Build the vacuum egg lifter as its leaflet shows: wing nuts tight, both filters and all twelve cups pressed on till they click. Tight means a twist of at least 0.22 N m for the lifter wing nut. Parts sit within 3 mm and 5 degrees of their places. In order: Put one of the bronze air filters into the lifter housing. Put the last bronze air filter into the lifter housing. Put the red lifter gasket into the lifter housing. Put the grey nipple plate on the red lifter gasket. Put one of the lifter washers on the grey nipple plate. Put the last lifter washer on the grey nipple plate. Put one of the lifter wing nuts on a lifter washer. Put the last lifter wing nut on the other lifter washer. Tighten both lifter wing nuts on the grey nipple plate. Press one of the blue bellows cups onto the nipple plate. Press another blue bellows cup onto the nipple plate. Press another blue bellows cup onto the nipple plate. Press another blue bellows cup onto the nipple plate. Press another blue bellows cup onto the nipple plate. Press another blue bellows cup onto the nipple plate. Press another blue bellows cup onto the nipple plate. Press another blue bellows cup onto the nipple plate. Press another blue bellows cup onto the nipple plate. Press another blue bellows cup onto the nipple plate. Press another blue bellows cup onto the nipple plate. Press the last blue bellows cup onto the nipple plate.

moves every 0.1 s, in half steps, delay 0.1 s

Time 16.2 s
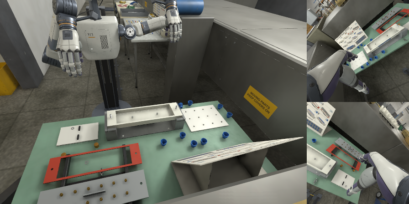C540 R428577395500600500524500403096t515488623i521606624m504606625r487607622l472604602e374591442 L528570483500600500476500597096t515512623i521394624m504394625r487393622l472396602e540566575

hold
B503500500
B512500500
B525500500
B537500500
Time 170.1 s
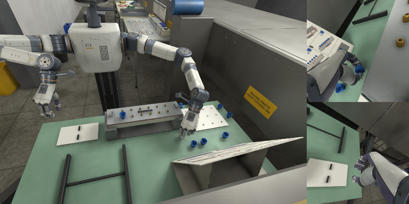C540 R391629378501600501485501401026t515527625i524567625m506568625r490540566l479539560e313567412 L549661377499600500544501590019t515469623i523435625m507435625r490460562l479461556e552598477

L468408505t503472489i497516495r500500497l500500498
L452404507
L432416510i497515495m500515494r500499498l500499498e507464511
L417430514
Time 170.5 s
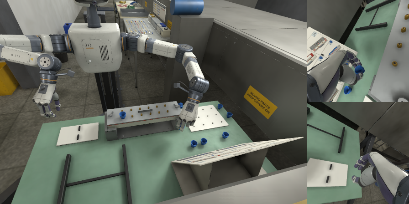C540 R391629378501600501485501401026t515527625i524567625m506568625r490540566l479539560e313567412 L544644378500600499544501590018t515469623i524436625m506435624r490460558l479460553e553592480

L403450515
L397464516r499499499l500499499
L391476518
L391482516
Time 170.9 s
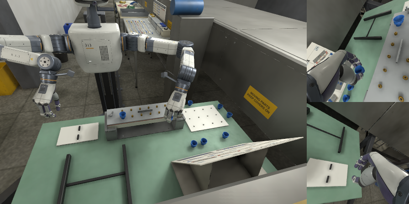C540 R391629378501600501485501401026t515527625i524567625m506568625r490540566l479539560e313567412 L528633380500600500544500590018t515469623i524436625m507435624r490459557l479460552e554588482

L387484517r500498499e493484479
L389484516
L389482518
L391484518
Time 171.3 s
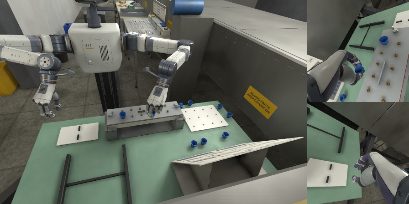C540 R391629378501600501485501401026t515527625i524567625m506568625r490540566l479539560e313567412 L504629384500600500544500590018t515469623i524436625m507435624r490457556l478459551e553585478

L399486516
L413494514
L447510509
L478522503e496498491
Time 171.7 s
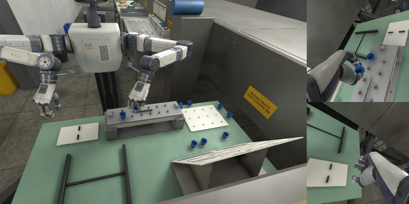C540 R391629378500600501485501401026t515527625i524567625m506568625r490540566l479539560e313567412 L484626387500600500544501590018t515469623i524436625m507435624r490457556l478459551e550583471

L496522501e500502498
hold
hold
hold
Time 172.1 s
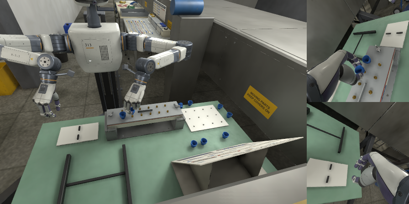C540 R391629378501600501485501401026t515527625i524567625m506568625r490540566l479539560e313566412 L481629388499600500544501590018t515469623i524436625m507435624r490457556l478459551e549584469

hold
L502506500t503468486i497517494m499516493
L504512499t503467485
L503518497i497518493m499517492
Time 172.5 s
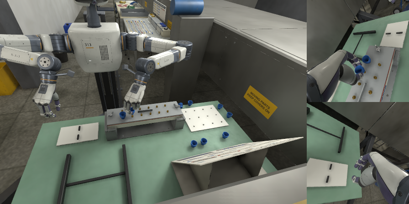C540 R391629378501600501485501401026t515527625i524567625m506568625r490540566l479539560e313566412 L481630388499600500544501590018t515469623i524436625m507435624r490457556l478459551e549584469

L503516495
L501516496
L500516498
L500514500
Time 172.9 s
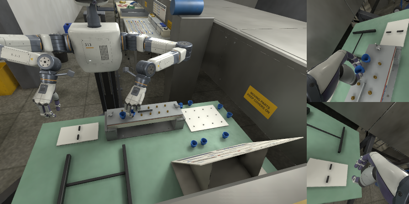C540 R391629378501600501485501401026t515527625i524567625m506568625r490540566l479539560e313566412 L481632387499600500544501590018t515469623i524437625m506435624r490457556l478459551e549585469

hold
hold
hold
hold
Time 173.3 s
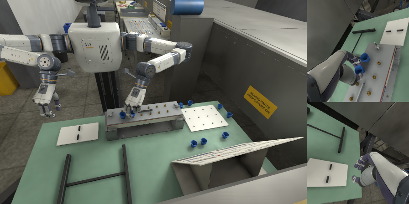C540 R391629378501600501485501401026t515527625i524567625m506568625r490540566l479539560e313566412 L481634387499600500544500590019t514470624i524436625m506435625r490457556l478459551e549586469

L502508500t505464483m499519492
L500514500t505463482
L500520502
L502526501
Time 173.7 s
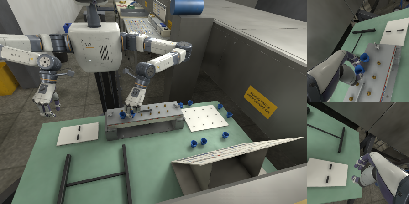C540 R391629378501600501485501401026t515527625i524567625m506568625r490540566l479539560e313566412 L481635387499600499544501590021t515471624i524436625m506434625r490457556l478459551e549586469

L502526500
hold
hold
L502510500t502479493i498510497m500510496
